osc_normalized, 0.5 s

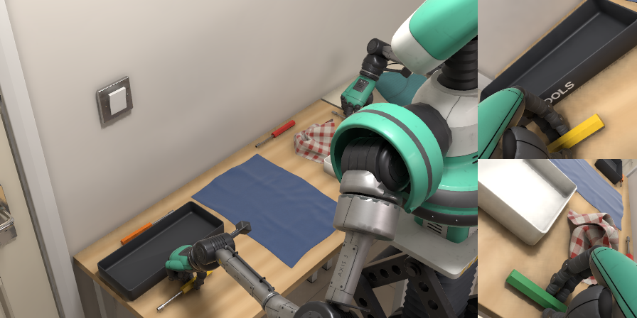R 497 -377 15, 0 0 -100, -5 100 0, 12, tips 15 32 124, 23 60 125, 6 60 125, -10 40 61, -21 40 55. L 378 374 15, 1 -1 -100, -100 -3 -1, 12, tips 15 -33 124, 23 -61 125, 6 -61 125, -10 -40 61, -21 -40 55. Base. Camera -501 1024 1227, 58 -53 -62, -69 -72 -3

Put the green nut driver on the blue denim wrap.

[-0.005, 0.006, 0.173, 0.000, 0.000, 0.000, 0.99, 0.000, 0.000, 0.000, 0.000, 0.000, 0.000, 0.000, 0.000, 0.000, 0.002, 0.010, -0.028, -0.005, 0.007, -0.021, -0.001, 0.000, 0.178, 0.000, 0.000, 0.000, 1.00, 0.000, 0.000, 0.000, 0.000, 0.000, 0.000, 0.000, 0.000, 0.000, 0.001, -0.006, -0.018, -0.005, -0.005, -0.024, 0.000, 0.000, 0.000]
